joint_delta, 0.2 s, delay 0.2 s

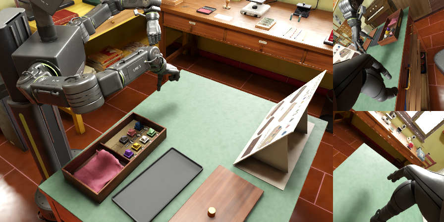R joints 115 36 -106 107 94 -46 24, 516 -24 968, 4 4 -100, 65 76 6, 81, tips 13 -9 104, 19 85 106, 5 88 105, -9 34 55, -18 33 50. L joints 107 77 -88 113 126 -76 -42, 412 253 988, 1 -1 -100, -18 98 -1, 11, tips 13 -23 104, 13 -56 105, 6 -36 62, -8 -34 55, -18 -33 50. Torso joints 595. Base. Camera 604 -981 1630, -7 76 -64, 100 10 0

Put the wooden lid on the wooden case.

R516582462518425481595466t500521501i501480500m500479500r500500500l501500499 L500500500500500500500501t500499500i500500500m500500500r500500499l501500499 B500500500
